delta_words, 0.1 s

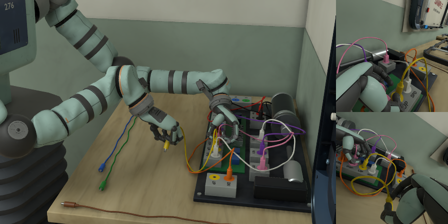R 7 555 1066, 12 97 23, 88 1 -48, 3, tips 16 27 91, 15 47 92, 5 38 53. L 141 586 1134, -44 65 -62, -82 -1 57, 10, tips 14 -22 90, 15 -53 92, 6 -36 62. Base. Camera 1484, 0 40 92, 100 -1 0

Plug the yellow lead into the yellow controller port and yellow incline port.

R right 0 tipaway 0 close 3t500510495i502491495m500500500 L left 2 up 4 near 1 tipaway 7 tipright 5 close 1t500498500i500500500m500500499 B500500500
